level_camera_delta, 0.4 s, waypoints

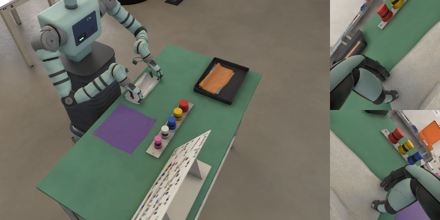R -167 1086 1018, 0 100 0, 88 0 -48, 31, tips 12 17 104, 18 61 105, 3 61 105. L -63 1086 1200, 0 100 0, -88 0 48, 31, tips 12 -17 104, 18 -61 105, 3 -61 105. Base. Camera 1103, 0 76 65, 100 0 0

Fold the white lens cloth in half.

R500506500500500500501t500500500i500500500m500499500 L499505500500500500499t500500500i500500500m500500500
